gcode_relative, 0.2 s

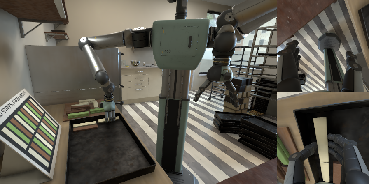R 202 -410 28, -17 -12 -98, 77 60 -21, 28, tips 0 -24 144, 23 21 147, 0 22 146, -23 22 146. L 361 174 276, 0 0 -100, 0 -100 0, 126, tips 0 76 145, 23 -74 147, 0 -74 147, -23 -74 147. Base. Camera 1014 14 472, -93 -25 -27, -27 96 2

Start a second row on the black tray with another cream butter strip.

T1 G91 G1 X0.3 Y0.1 Z-0.9 A0.0 B0.0 C0.0 S13.0
